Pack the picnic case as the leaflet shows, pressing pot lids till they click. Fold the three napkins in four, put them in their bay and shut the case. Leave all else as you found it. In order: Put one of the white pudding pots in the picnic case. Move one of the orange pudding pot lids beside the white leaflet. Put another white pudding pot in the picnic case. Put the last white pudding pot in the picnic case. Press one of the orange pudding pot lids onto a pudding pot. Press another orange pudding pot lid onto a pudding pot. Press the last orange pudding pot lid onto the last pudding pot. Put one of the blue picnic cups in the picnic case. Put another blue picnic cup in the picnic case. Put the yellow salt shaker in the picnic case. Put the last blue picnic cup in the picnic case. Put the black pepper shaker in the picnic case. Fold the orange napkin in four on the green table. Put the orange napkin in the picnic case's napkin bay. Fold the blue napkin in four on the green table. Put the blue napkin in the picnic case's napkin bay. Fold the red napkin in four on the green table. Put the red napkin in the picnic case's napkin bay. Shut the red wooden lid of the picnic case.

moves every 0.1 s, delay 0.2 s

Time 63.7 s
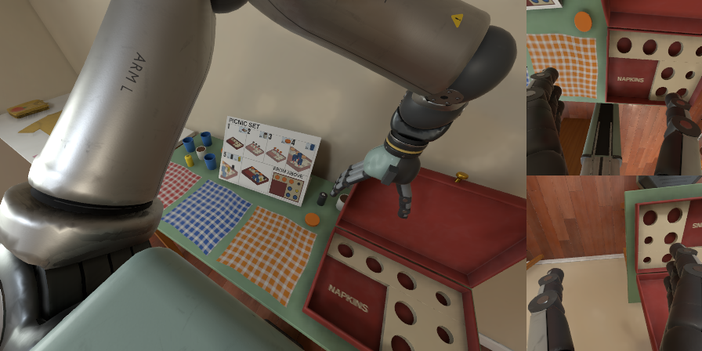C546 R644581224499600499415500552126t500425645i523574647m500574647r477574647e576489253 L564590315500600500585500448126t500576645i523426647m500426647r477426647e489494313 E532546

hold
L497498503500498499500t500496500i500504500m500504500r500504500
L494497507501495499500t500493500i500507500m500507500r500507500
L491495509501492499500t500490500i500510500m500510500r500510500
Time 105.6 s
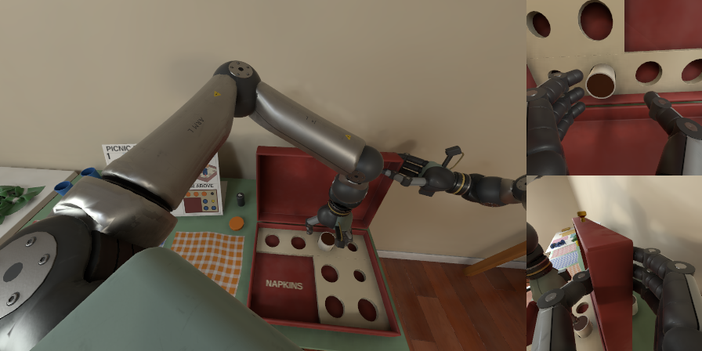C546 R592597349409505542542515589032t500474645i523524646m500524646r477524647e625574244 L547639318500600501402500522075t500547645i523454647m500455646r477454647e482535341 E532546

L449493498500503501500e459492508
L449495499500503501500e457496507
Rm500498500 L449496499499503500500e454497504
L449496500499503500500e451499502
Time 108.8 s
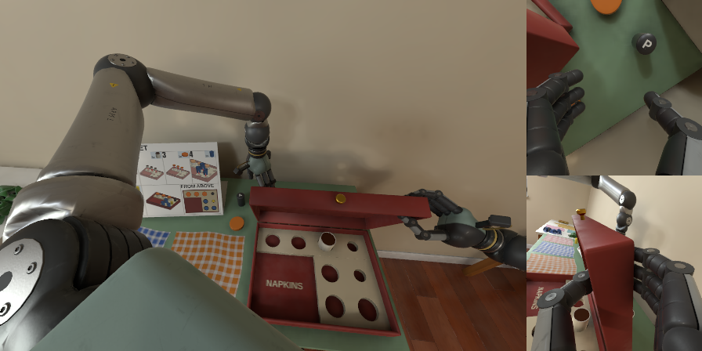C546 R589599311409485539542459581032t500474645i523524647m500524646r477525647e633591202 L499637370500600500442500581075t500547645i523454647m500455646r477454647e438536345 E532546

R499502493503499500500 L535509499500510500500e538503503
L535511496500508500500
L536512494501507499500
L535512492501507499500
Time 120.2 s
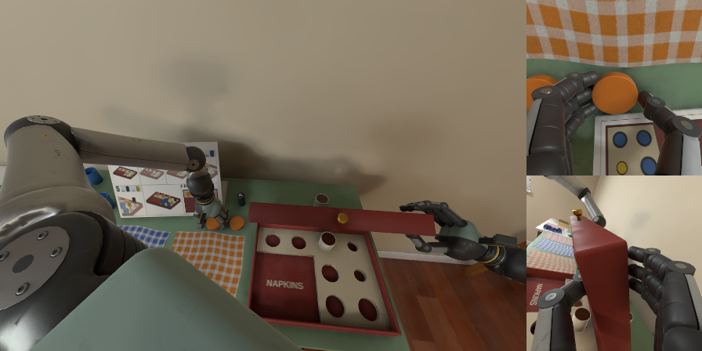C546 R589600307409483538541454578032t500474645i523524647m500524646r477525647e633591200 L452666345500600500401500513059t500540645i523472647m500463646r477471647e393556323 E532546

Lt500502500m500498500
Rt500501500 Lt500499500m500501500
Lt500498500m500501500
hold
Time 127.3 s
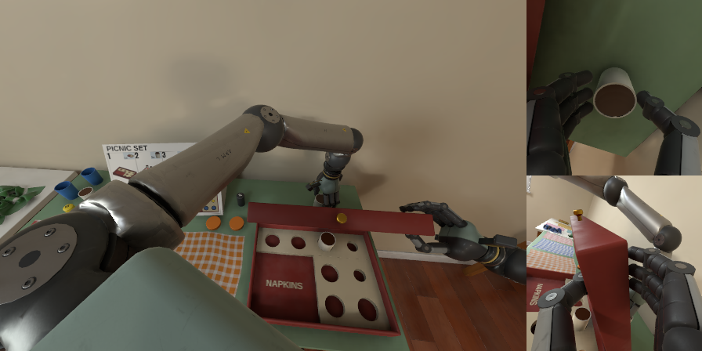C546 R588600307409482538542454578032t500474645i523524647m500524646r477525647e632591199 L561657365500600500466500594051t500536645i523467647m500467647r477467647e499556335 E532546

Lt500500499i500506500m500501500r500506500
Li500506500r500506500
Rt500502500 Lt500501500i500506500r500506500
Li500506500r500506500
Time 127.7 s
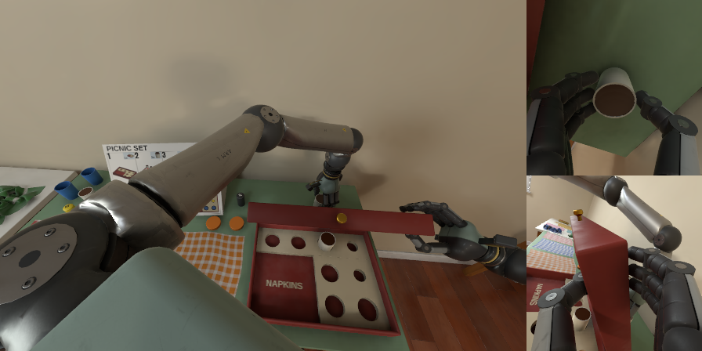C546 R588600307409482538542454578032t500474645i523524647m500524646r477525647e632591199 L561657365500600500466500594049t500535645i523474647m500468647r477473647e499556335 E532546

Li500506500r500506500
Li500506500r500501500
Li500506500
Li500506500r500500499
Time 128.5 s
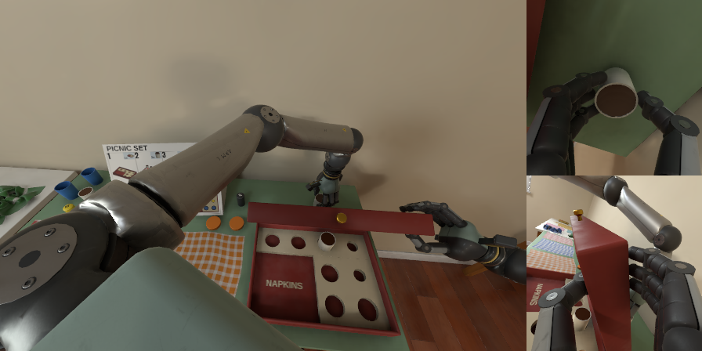C546 R588600307409482538542454578031t500475645i523524647m500524646r477525647e632591199 L561657365500600500466500594049t500536645i523482647m500469647r477478647e499556335 E532546

Lm500506499r500508498
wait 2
L498492500
L497485501
L494479502
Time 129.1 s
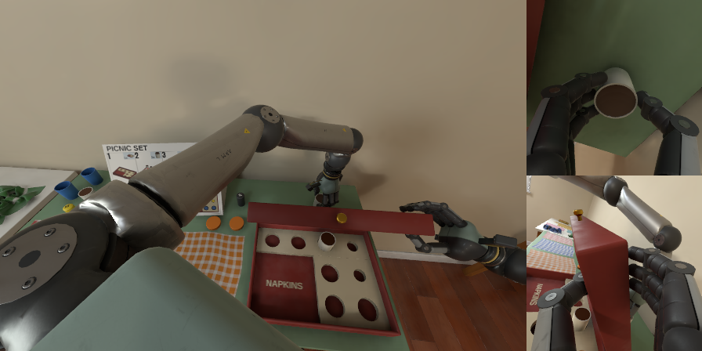C546 R588600307409482538542454578031t500475645i523524647m500524646r477525647e632591199 L561656365500600500466500594046t500535644i523483646m500470646r477478647e498555335 E532546

L490476502
L483476503500498500500e483482509
L475479504500496500500e477484511
L467484504499495500500e470489513
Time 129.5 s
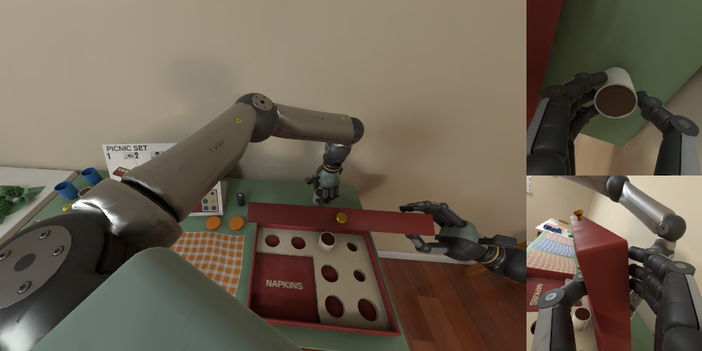C546 R588600307409482538542454578031t500475645i523524647m500524646r477525647e632591199 L557646366500600501465499594046t500535645i523483646m500470646r477478647e493548338 E532546

L460488505499495500500e462489514
Rt500501500 L456491505500494500500
L456489506500494500500
Rt500500501 L457489505499494500500
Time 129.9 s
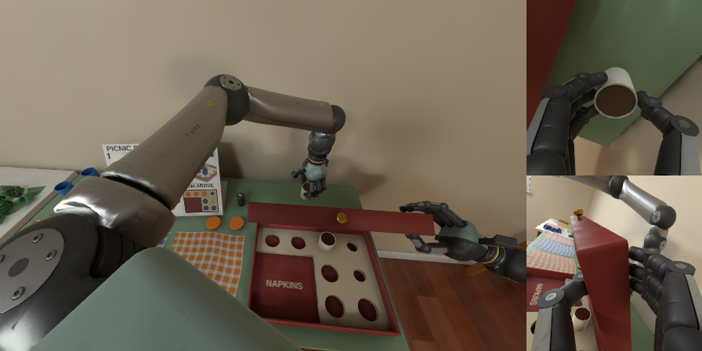C546 R588600307409482538542454578031t500475645i523524647m500524646r477525647e632591199 L541641369500600501457499590046t500535644i523483646m500470646r477478647e475543344 E532546

L457490505500494500500
L456490505500494500500
Rt500501500 L456490504500494500500
L457490502500493500500e465491498
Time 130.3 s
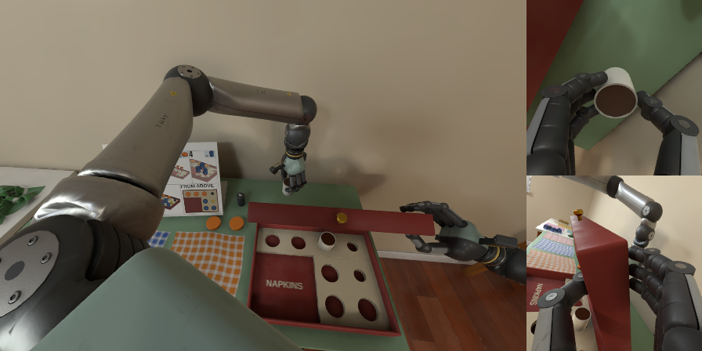C546 R588600307409482538542454578032t500474645i523524647m500524646r477525647e632591199 L522637371500600501449500586046t500535644i523483646m500470646r477478647e456541347 E532546

L458492498499491500500e468485495
L461493493499490500500
L463494488500489501500
R500497504498500500500t500502499 L464496485500488501500
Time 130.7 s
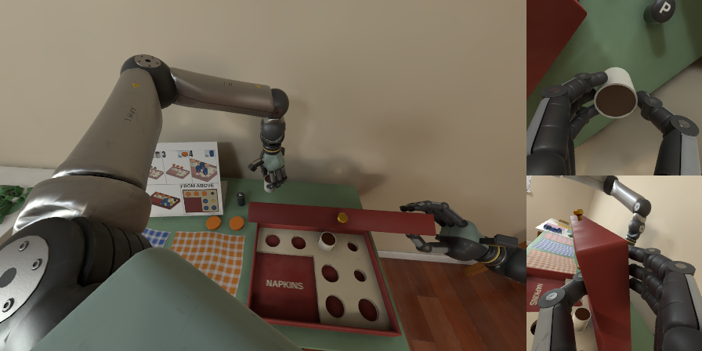C546 R588600307409483538541454578032t500474645i523524647m500524646r477525647e633591199 L504633371501600500438500579046t500535644i523483646m500470646r477478647e439536345 E532546

R500495509496500500500 L464496484500488500500
R501493514493500500500 L464496484500488500500
R501493517491500501500 L465497483500488500500
R502493519490500501500 L470497481500489500500
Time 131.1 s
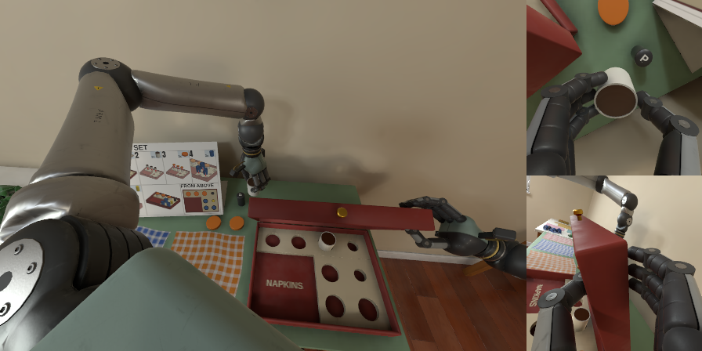C546 R589598311409485539541459581031t500474645i523524647m500524646r477525647e633591203 L488632364500600501425500566046t500535644i523483646m500470646r477478647e422537341 E532546

R502493520490500501500 L474497478500490501500e476502489
R502494520490500501500 L481498476499491501500e482501491
R502494520490501501500 L488498475499492500500e484503492
R502495520490501501500 L491499474500494500500e490505494
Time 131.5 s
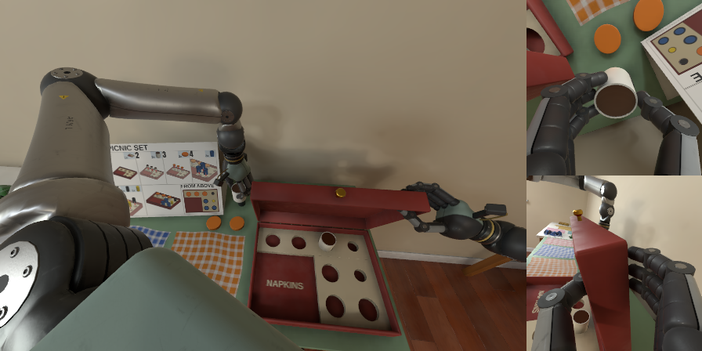C546 R590596320409490541542472587031t500475645i523524647m500524646r477525647e633589212 L477632355500600500416500553046t500535644i523483646m500470646r477478647e410540335 E532546

R503496521490500501500 L494498472500495500500e492502495
R502497521490500501500 L495499472500495500500
R502498521490500501500 L495499472500494500500
R503499520490500501500t500501500 L496499472500494500500
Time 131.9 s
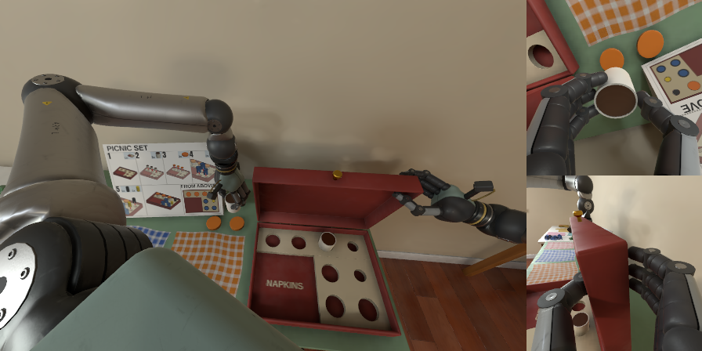C546 R590595330410495542543487589031t500475645i523524647m500524646r477525647e632586221 L474632344500600501411500546046t500535644i523483646m500470646r477478647e405541332 E532546

R502500520490500501500t500501500 L497499471499494500500i500505499m500507499r500508498
R502501520490500501500t500500499 L501500472499494500500
R502501520490500501500t500499500 L507500474500495500500
R502502520490500500500t500499500 L519502479500495500500
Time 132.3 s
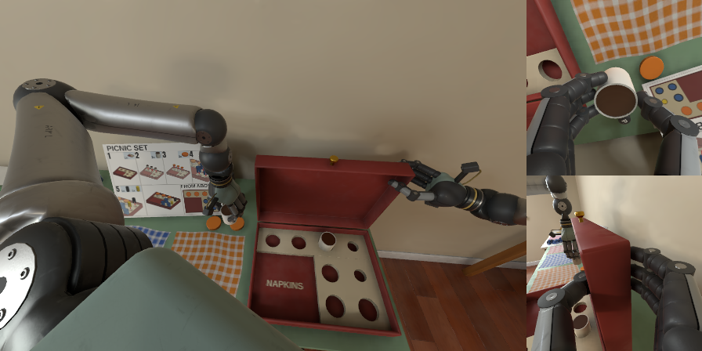C546 R592596340409500542542501591031t500475645i523524647m500524646r477525647e630581233 L473632332500600500407500537046t500535645i523483647m500471646r477478647e403542331 E532546

R501503518491500500500 L529503485500495500500e539487520
R501503514493500501500 L535504488500496500500
R501502508495500501500 L537503491500496500500
R500500502 L537503492500497500500
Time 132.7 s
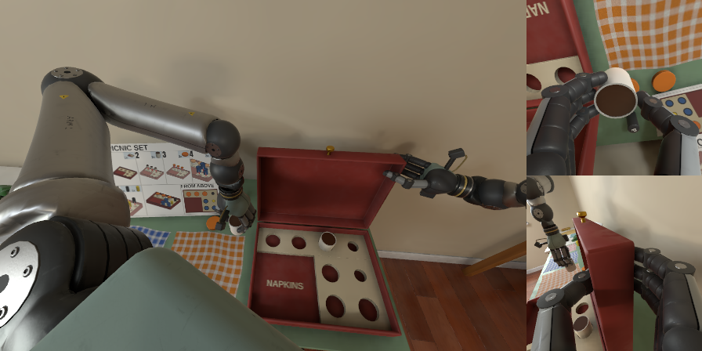C546 R592597348409504542542514590032t500475645i523524647m500524646r477525647e626574244 L485633324500600501405500530046t500535645i523483647m500471647r477478647e418538339 E532546

R499498499 L537503492500497500500
L537504492500496500500
L537504494500496499500
L537505497500497499500e542500504
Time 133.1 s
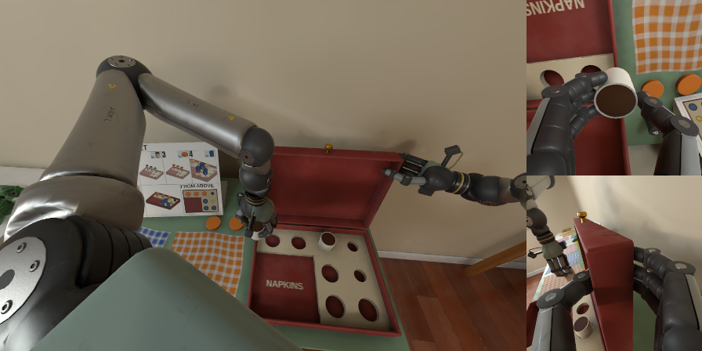C546 R592597349409505542542516589032t500475645i523525647m500524646r477525647e625573246 L501635322499600500403499525046t500535645i523483647m500471647r477478647e438537345 E532546

Rm500499501 L537505499500498499500e540500502
L538505501500498499500
L536505503500497500500
L532507503
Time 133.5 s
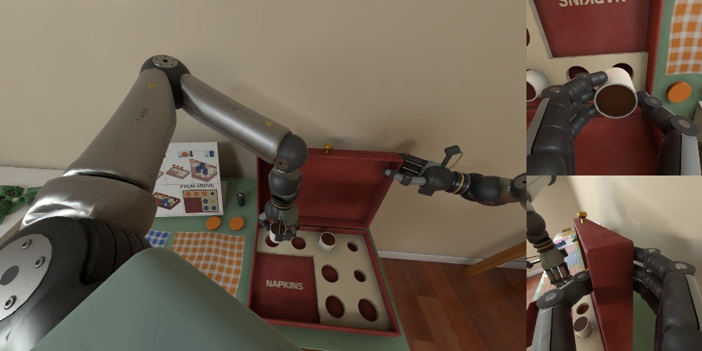C546 R592598349409505542542516589032t500475645i523525647m500524647r477525647e625573246 L518638321500600500402500521046t500535645i523483647m500471647r477478647e456537346 E532546

L527510502501499499500
Rm500500499 L521512501501499499500
L514513501
L509513500
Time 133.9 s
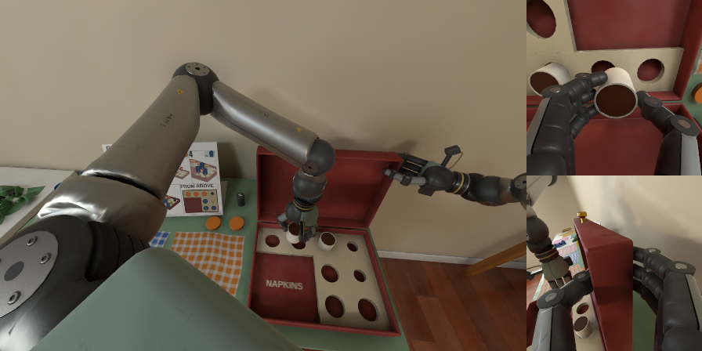C546 R592597349409505542542516589032t500475645i523525647m500524647r477525647e625573246 L531643323499600500402499518046t500535645i523483647m500471647r477478647e468541345 E532546

L505510499
L501505499
L499501499
hold
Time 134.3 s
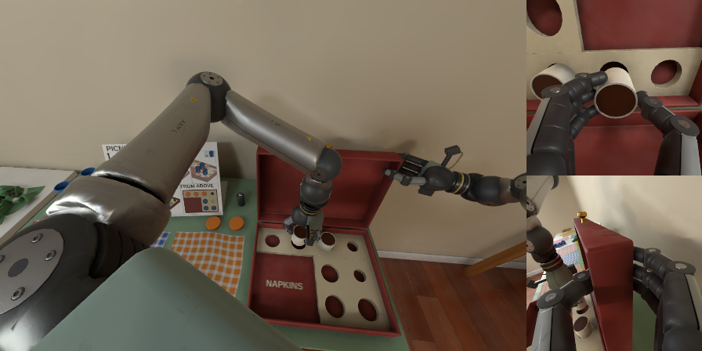C546 R592597349409505542542516589032t500475645i523525647m500524646r477525647e625573246 L534648323500600500402500518046t500535645i523483647m500471647r477478647e472544345 E532546

hold
Rt500496500i500503500m500504500r500503499 L500502499
Rt500492500i500507500m500508500r500507499 L501505498
Rt500489500i500510500m500511500r500510500 L500506498e503503500
Rt500488500i500511500m500511500r500512500 L500506499e504502499
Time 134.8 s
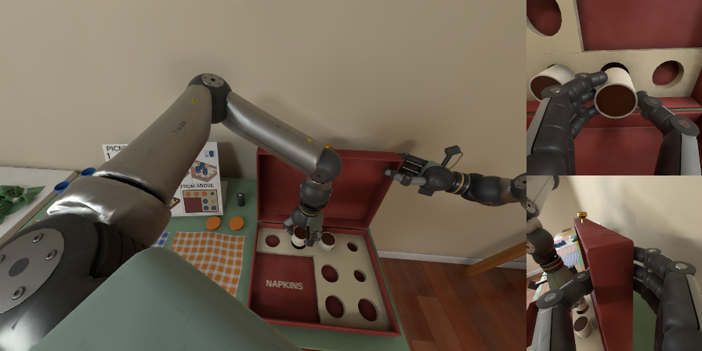C546 R592597349409505542542516589038t500472645i523527647m500527646r477527646e625573246 L534649322500600500402500518046t500535645i523483647m500471647r477478647e472545345 E532546

Rt500487500i500512500m500511500r500512500 L500507499
Rt500487500i500512500m500511500r500512500 L499506499
R498498498t500487500i500512500m500512500r500512500 L499506500
R498499497t500489500i500510500m500510500r500510500 L499507499
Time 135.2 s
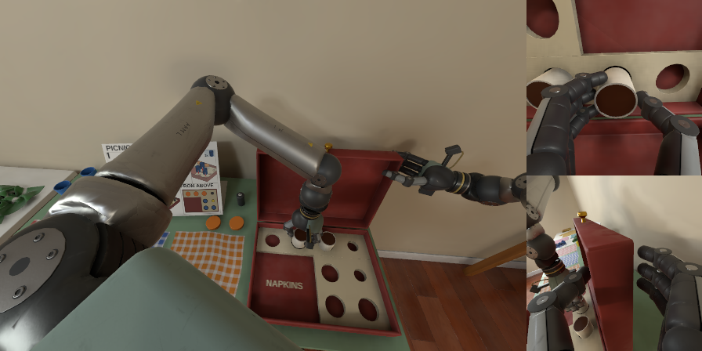C546 R592597349409505542542516589064t500459645i523540647m500540647r477540647e625573246 L534652322500600500402500518046t500535645i523483647m500471647r477478647e473546345 E532546

R499499496 L499507499
R499499496499500500500 L499505499
L499503499
R498499497
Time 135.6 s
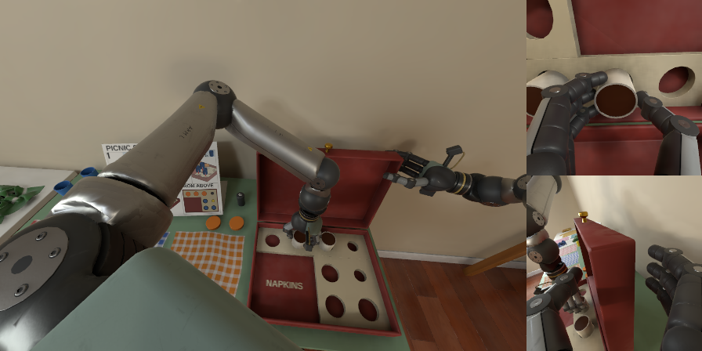C546 R593597348409505542542516589083t500449645i523550647m500550647r477550647e625574245 L534655322500600500402500518046t500535645i523483647m500471647r477479647e474548345 E532546

hold
R499499499
hold
hold
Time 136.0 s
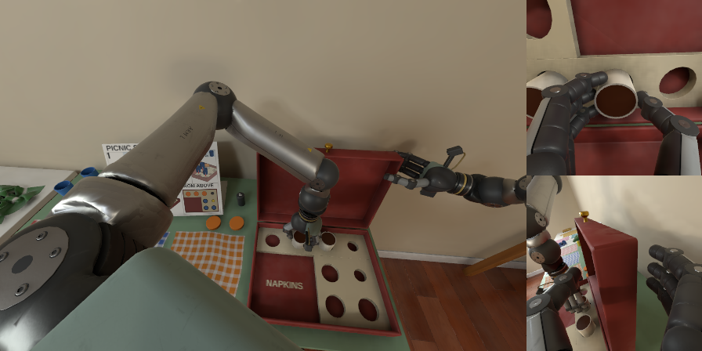C546 R593597348409505542542517589084t500448645i523550647m500550647r477550647e626574244 L534655323500600500402500518046t500535645i523483647m500471646r477479647e474548345 E532546

Lt500490499i500504499m500505499r500506499
Lt500497500i500501500m500502500r500502500
Lt500501500i500499500m500499500r500499500
hold
Li500499500m500499500r500499500
Lt500501500i500498500m500499500r500499500
Lt500503500i500496500m500497500r500497500
Lt500507500i500490500m500493500r500490500
Lt500510500i500485500m500490500r500483499
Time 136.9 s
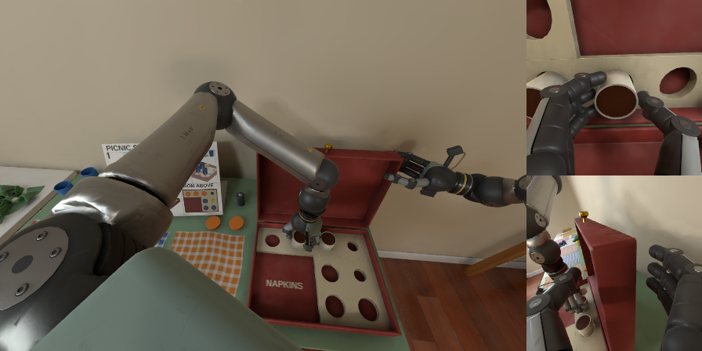C546 R593597348409505542542517589084t500448645i523550647m500550647r477550647e626574244 L534656322500600500402500518051t500537645i523481647m500469647r477476647e474548345 E532546

Lt500508500i500483500m500492500r500485500
Lt500504500i500486500m500496500r500491500
Lt500501500
Lt500498500
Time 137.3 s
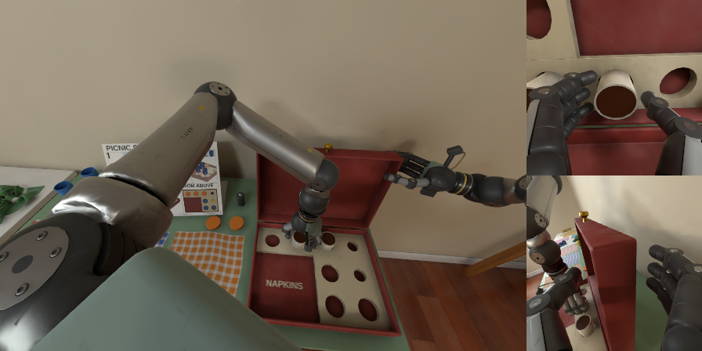C546 R593597348409505542542517589084t500448645i523550647m500550647r477550647e626574244 L534656322500600500402500518067t500545645i523466647m500460647r477462647e474548345 E532546

hold
Lt500497500
Lt500497500
hold
R499499498t500504500i500499500m500498500r500498500 L499498500t500501500i500497500m500497500r500497500
R505499497t500507500i500496500m500495500r500495500 L499493500t500504500i500495500m500495500r500495500
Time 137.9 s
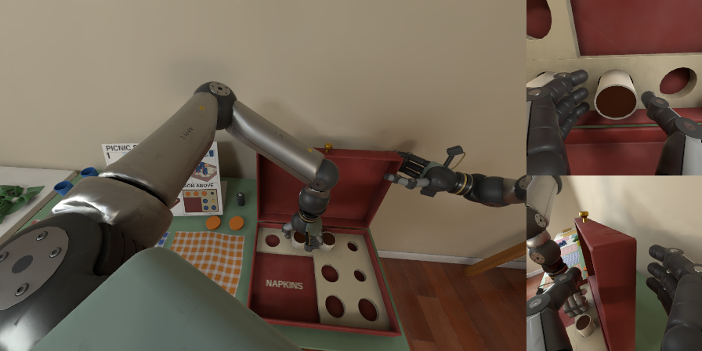C546 R593597348409505542542517589084t500448645i523550647m500550647r477550647e626574244 L534656322500600500402500518065t500543645i523460647m500460647r477460647e474548345 E532546

R512499495 L499487499r500495500
R518498494t500504500i500495500m500495500r500495500 L499481498
R522498493501500499500i500496500 L497477498500501500500
R523499492502499497500 L495474497500503500500
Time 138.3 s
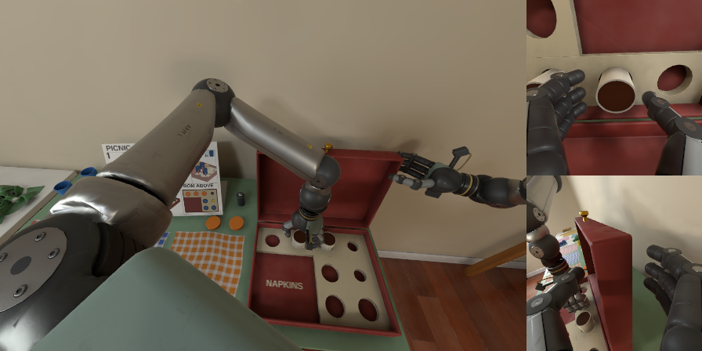C546 R598597347409505542542517589074t500454645i523546647m500545647r477545647e626570245 L534651322500600500402500519072t500546645i523456647m500456647r477456647e473545345 E532546

R521499491504498495500t500497500i500500499 L491474494500506500500e493482499
R514499491508496493500t500501500i500498500m500498500r500497500 L486475491500511500500e490480499
R506499492510495491500i500499500m500499500r500499500 L483477488499514500500
R502500493511494489500t500503500m500499500r500499500 L481478487499516500500
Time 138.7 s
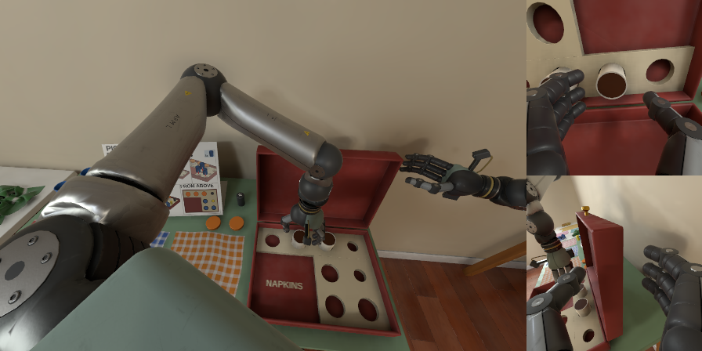C546 R608598343408509539540507591073t500453645i523544646m500544647r477543647e626564247 L531640320500600501404500528073t500546645i523456647m500455647r477455647e469538345 E532546

R502500493512494488500t500502500 L481478488500516500500e488478496
R501499493512494488500t500501500 L482482490500516501500e490474495
R502499493512494488500 L483485492500517501500e490479495
R502500493512494488500 L485488495500517500500
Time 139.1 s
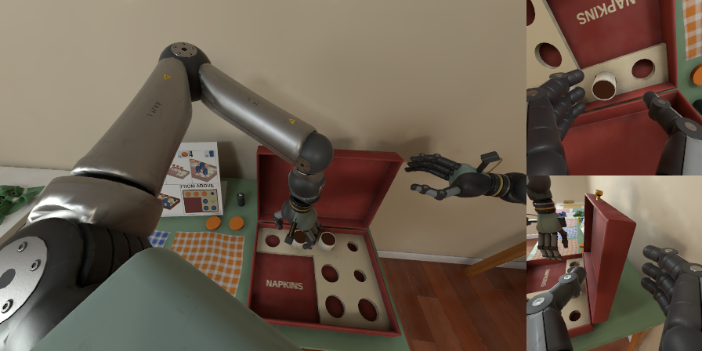C546 R610598341407518533531485594070t500455645i523543647m500543647r477542647e627559247 L523631315500600500414500551073t500546645i523456647m500455647r477455647e463528344 E532546

R502500493512494488500 L486490497499516500500
R501500493512494488500 L486491497499516500500
R502500493512494488500 L487491497500517500500
R502499493512493488500 L487491498500517500500
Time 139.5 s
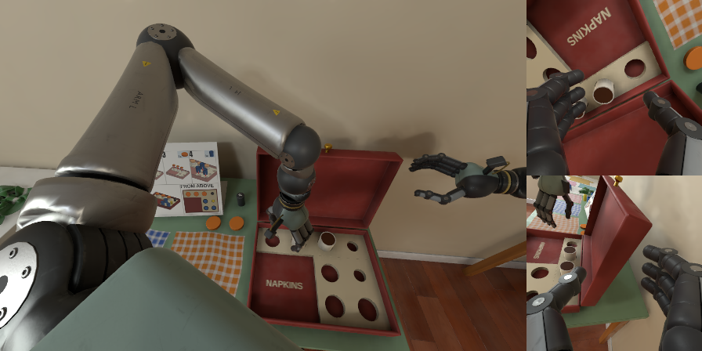C546 R611599338409529529517463591070t500455645i523543647m500543647r477542647e628554245 L517627313500600500430500571073t500546645i523456647m500455647r477455647e456524343 E532546

R502499492512493488500 L487491497500516501500
R502500492512494488500 L487492497500515501500
R502500493512494488500 L488492498500515500500
R502499493513494488500 L489493498500513500500
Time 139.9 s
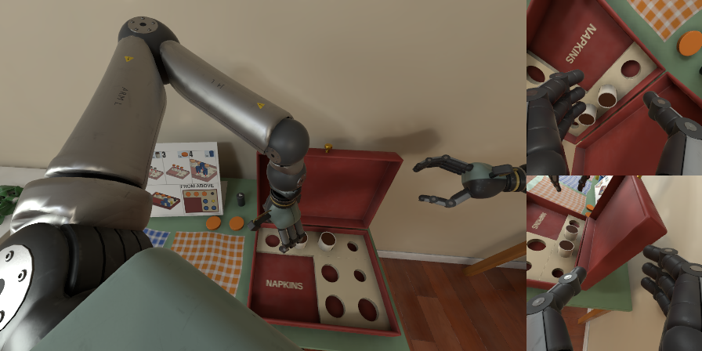C546 R613600335412539526500445583070t500455645i523543647m500543647r477542647e630548242 L512623312500600500450500586073t500546645i523456647m500455647r477455647e451522342 E532546

R502499493513494488500 L491495498500510500500
R502500492512494488500 L494496498500507500500e495496498
R502500492512494488500 L496497499500505500500e497496498
R502500492512494488500 L497498499
